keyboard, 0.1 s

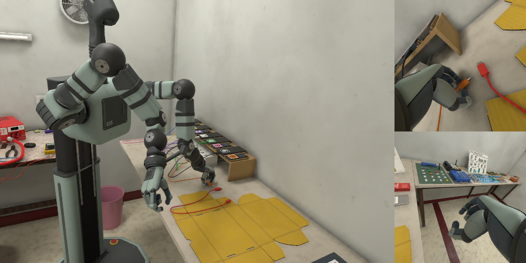R -56 445 603, 45 87 -21, -41 -1 -91, 11, tips 14 23 91, 15 56 92, 5 36 62, -8 34 55. L 101 643 1072, 9 99 -8, -65 -1 -76, 11, tips 14 -23 91, 15 -56 92, 5 -37 62, -8 -34 55. Base. Camera 647, 3 33 94, 100 -8 0

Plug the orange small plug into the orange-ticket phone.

L> d1 f2 w1
